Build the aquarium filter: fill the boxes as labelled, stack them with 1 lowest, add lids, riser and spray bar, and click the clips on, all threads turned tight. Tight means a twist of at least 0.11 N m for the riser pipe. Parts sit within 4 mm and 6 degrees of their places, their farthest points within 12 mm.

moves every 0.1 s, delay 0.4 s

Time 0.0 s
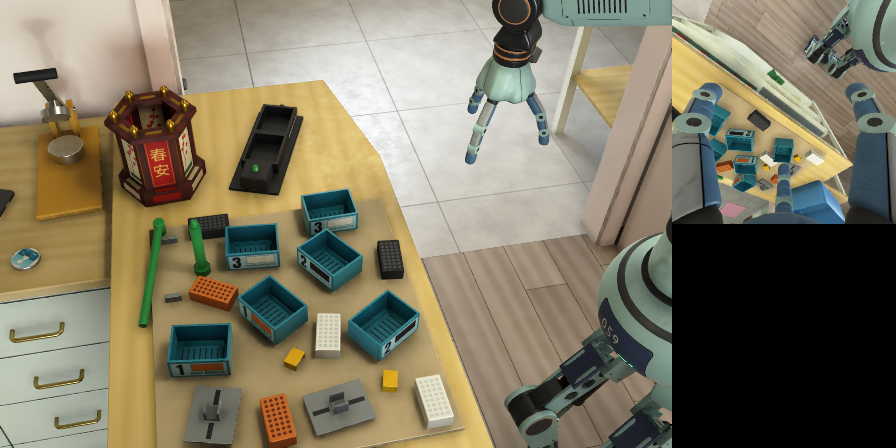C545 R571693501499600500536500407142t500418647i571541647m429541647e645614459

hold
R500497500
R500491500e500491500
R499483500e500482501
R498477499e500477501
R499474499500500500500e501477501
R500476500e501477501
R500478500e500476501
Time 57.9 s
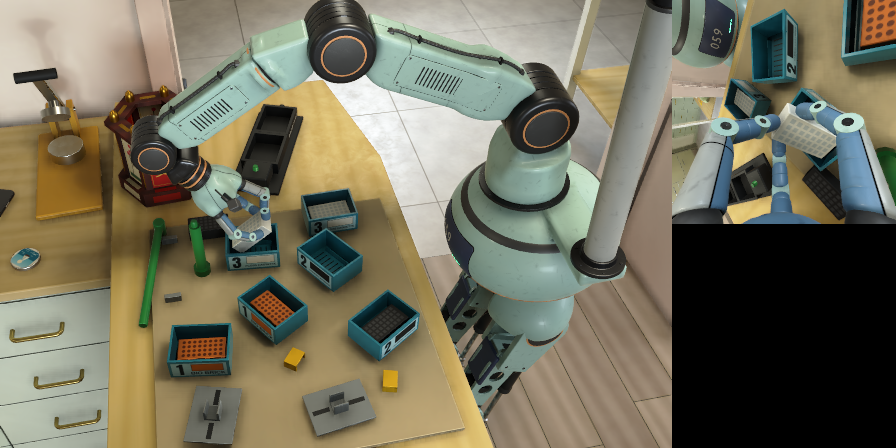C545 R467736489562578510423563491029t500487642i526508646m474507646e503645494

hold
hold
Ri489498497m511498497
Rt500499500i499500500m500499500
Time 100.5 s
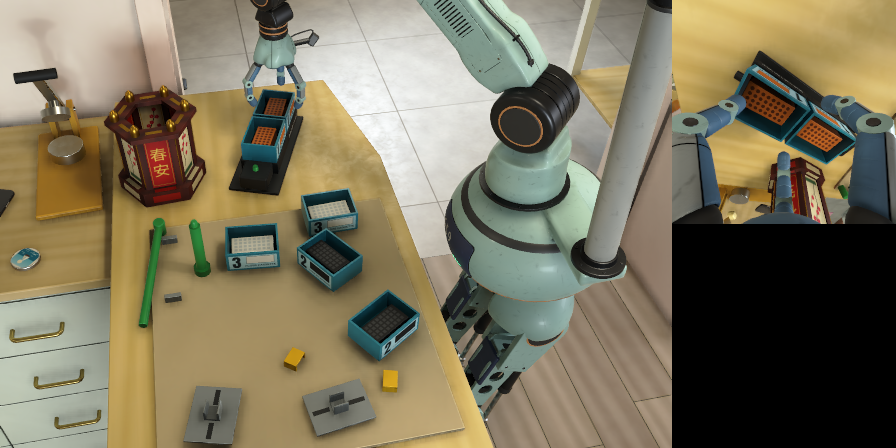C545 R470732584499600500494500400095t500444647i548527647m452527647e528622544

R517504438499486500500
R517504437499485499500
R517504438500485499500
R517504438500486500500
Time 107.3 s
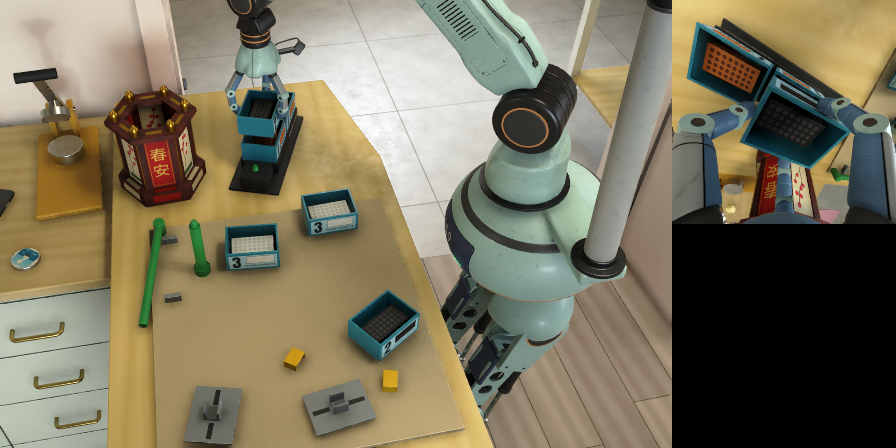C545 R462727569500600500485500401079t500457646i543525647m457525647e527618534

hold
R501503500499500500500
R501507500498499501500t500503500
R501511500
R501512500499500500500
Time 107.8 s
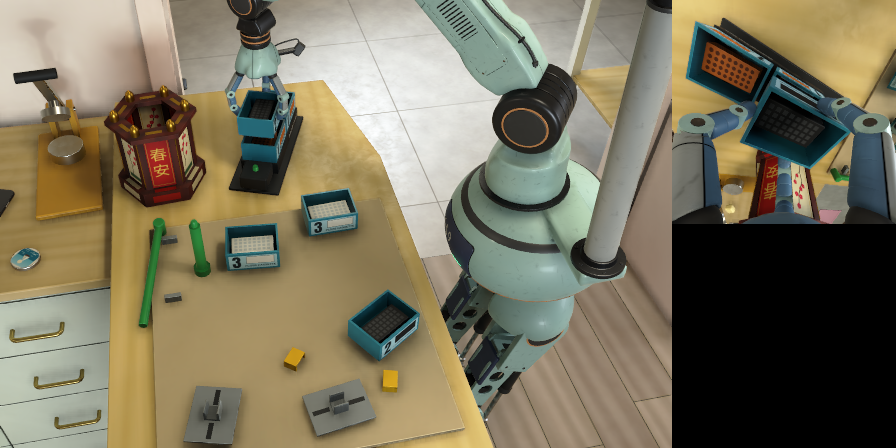C545 R462727569500600500485500401079t500457646i543525647m457525647e527618534

R501510499i478496496
R500507499
hold
R500501500
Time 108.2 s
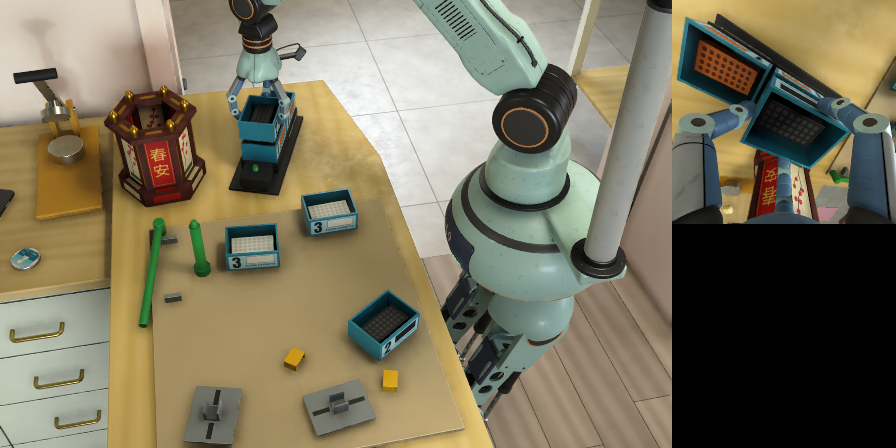C545 R463730569499600498486498401079t500457646i543525647m457525647e526619535

hold
hold
Ri485495498m515495498
Rt500501500i494499500m506499500
Rt500499500i501501500m499501500
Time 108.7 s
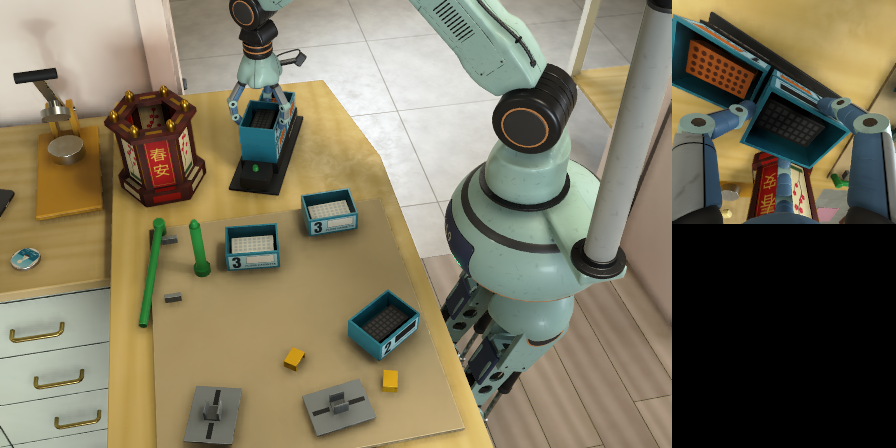C545 R463733568500600498485498401079t500457646i543525647m457525647e525620536

Rt500497500i503502500m497502500
Rt500494500i504503500m496503500
Rt500490500i505503500m495503500
Ri503502500m497502500
Ri500499500m501499500
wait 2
R500494500t500490501i507504500m492504500
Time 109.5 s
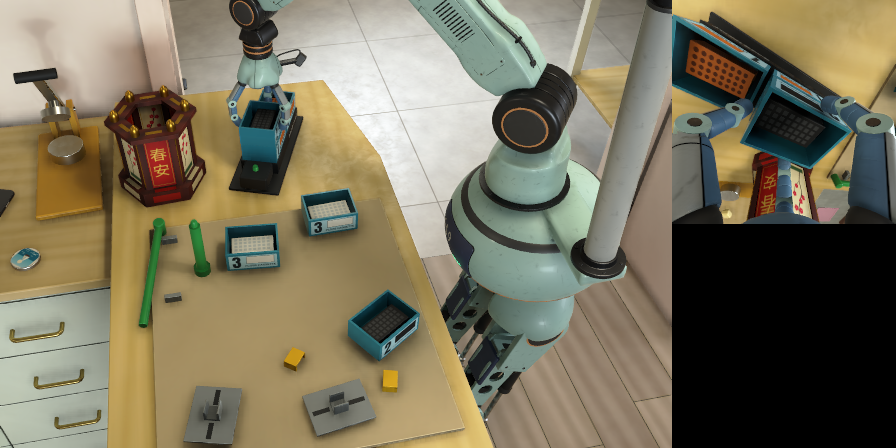C545 R463733569500600498485498401091t500451646i548528647m452528647e525620536

R500487500
R498481501499500499500t500492500
R494479502498500497500
R484486504495500492500
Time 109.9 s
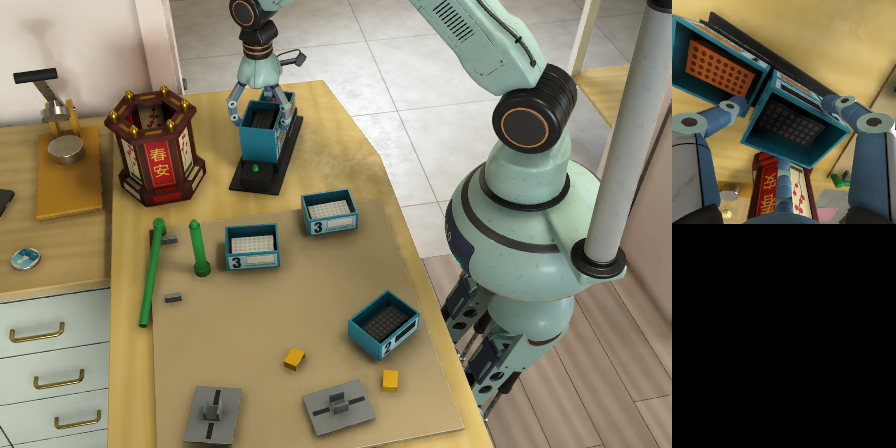C545 R463733569500600498485498401094t500445646i548527647m453527647e525620536

R475497506491500487500
R471506508490500485500
R474512507491500487500
R484521503494500492500
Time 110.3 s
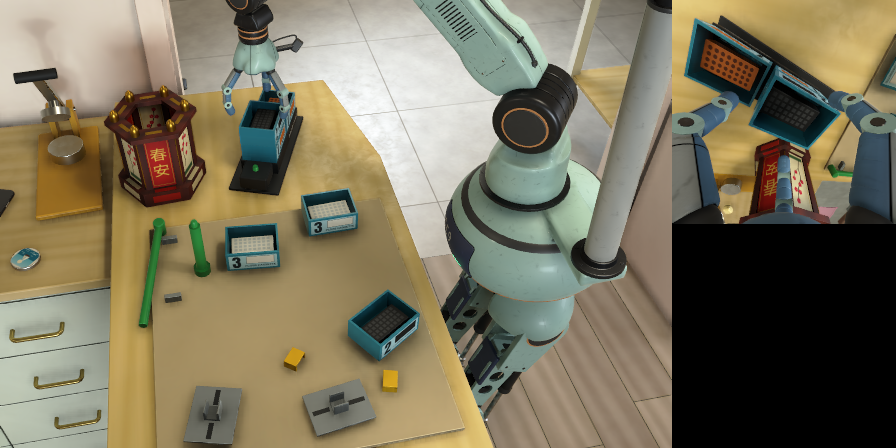C545 R461724569503600495485496401111t500436647i555531647m445532647e526619536

R494527500497500496500
R499524500
R500517500
R500509500
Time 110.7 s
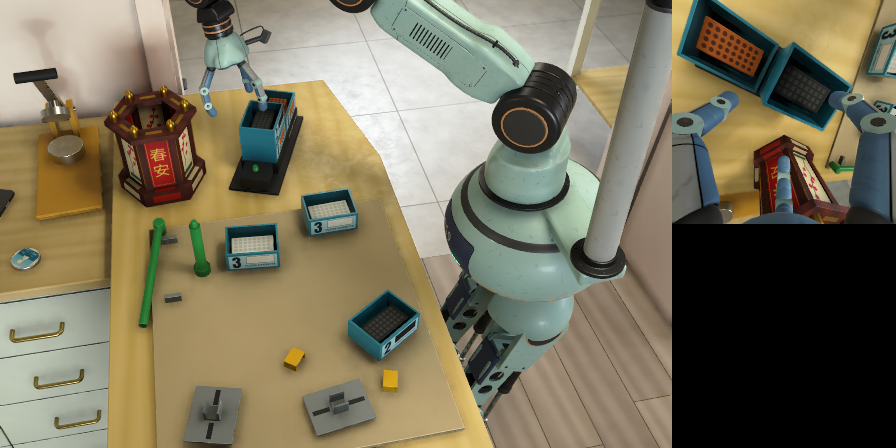C545 R450727572522596482484486402112t500436647i555531647m445532647e512642544

hold
hold
hold
hold
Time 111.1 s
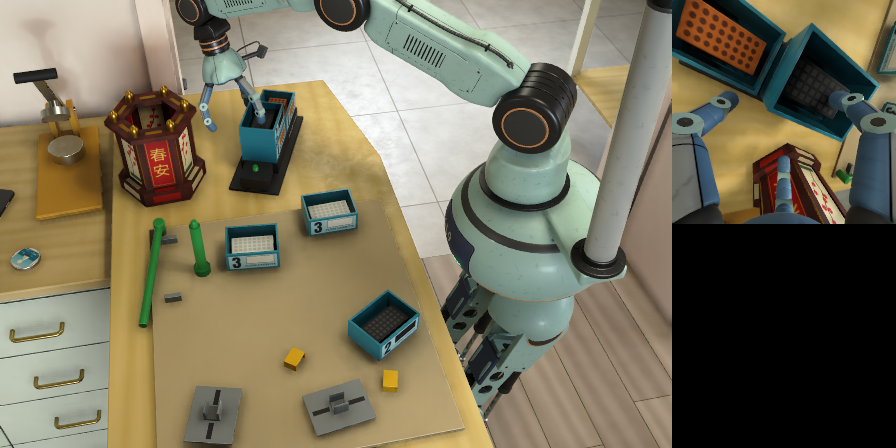C545 R450736572525595481483485403112t500436647i555531647m445532647e508652546

R500501500
hold
R501501500
R501501499
R500501498
R499501497
